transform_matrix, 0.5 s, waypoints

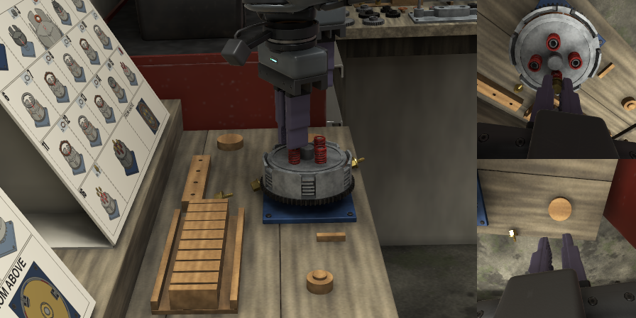R 310 -200 120, 0 0 -100, 26 -96 0, 17. L 359 16 108, 0 0 -100, -48 88 0, 12. Base. Camera 374 922 468, 6 -92 -40, -100 -4 -5
right matrix: 0.965 0.264 -0.001 0.310 0.264 -0.965 -0.003 -0.200 -0.002 0.002 -1.000 0.120; gripper: 0.017
left matrix: -0.875 -0.483 0.001 0.359 -0.483 0.875 -0.002 0.016 0.000 -0.002 -1.000 0.108; gripper: 0.012
base: 0.000 0.000 0.000

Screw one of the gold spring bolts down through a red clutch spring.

right matrix: 0.965 0.264 -0.002 0.310 0.264 -0.965 -0.003 -0.201 -0.003 0.002 -1.000 0.120
left matrix: -0.985 0.172 0.006 0.358 0.172 0.985 0.000 0.017 -0.006 0.001 -1.000 0.106; gripper: 0.000
